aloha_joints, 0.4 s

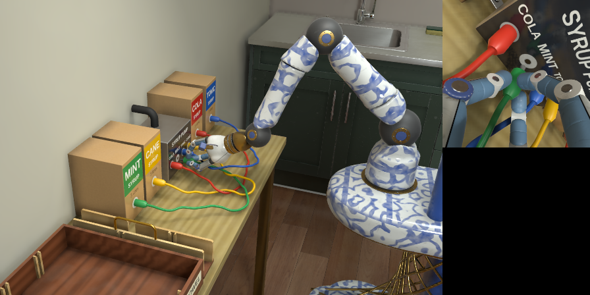R joints -2 38 13 119 33 -41 37, 655 58 57, 84 -12 -53, 15 -89 43, 12, tips 0 -14 147, 8 5 145, -14 12 147. Torso joints 470. Camera 213 1365 838, 23 -85 -47, -96 -27 2
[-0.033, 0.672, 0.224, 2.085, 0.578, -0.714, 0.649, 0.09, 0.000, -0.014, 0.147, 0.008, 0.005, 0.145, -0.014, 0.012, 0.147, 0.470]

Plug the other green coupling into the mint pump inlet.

[-0.038, 0.706, 0.215, 2.027, 0.586, -0.718, 0.642, 0.00, 0.000, 0.001, 0.139, -0.007, -0.003, 0.135, 0.005, -0.004, 0.135, 0.470]
